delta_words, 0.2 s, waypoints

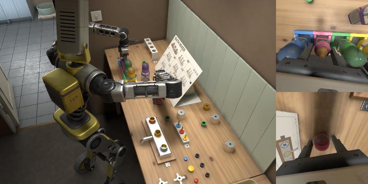R 110 1054 1016, 0 100 0, -82 0 -57, 64. L -113 958 1333, 0 100 0, 9 0 -100, 60. Base. Camera 1076, -2 69 72, 100 3 0

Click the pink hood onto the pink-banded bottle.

R down 1 tipaway 0 close 22 L near 1 tipaway 0 B500500500
